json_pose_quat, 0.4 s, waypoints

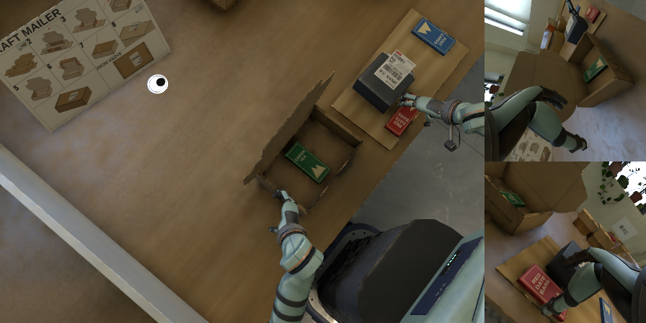R 324 -372 90, 10 0 -99, 99 1 10, 74, tips 12 -4 105, 18 83 105, 4 83 105. L 439 89 176, 40 17 -90, -47 88 -5, 66, tips 12 -1 105, 18 -79 105, 3 -79 105. Base. Camera 413 255 1422, 13 -17 -98, -77 -64 0
{"right": {"position": [0.324, -0.372, 0.090], "rotation": [0.037, 0.702, 0.710, 0.035], "gripper": 0.074, "thumb": [0.012, -0.004, 0.105], "index": [0.018, 0.083, 0.105], "middle": [0.004, 0.083, 0.105]}, "left": {"position": [0.439, 0.089, 0.176], "rotation": [0.219, -0.243, 0.945, 0.031], "gripper": 0.066, "thumb": [0.012, -0.001, 0.105], "index": [0.018, -0.079, 0.105], "middle": [0.003, -0.079, 0.105]}, "base": [0.000, 0.000, 0.000]}

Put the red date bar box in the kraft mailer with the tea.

{"right": {"position": [0.327, -0.373, 0.023], "rotation": [0.040, 0.702, 0.710, 0.038]}, "left": {"thumb": [0.012, 0.000, 0.105]}}
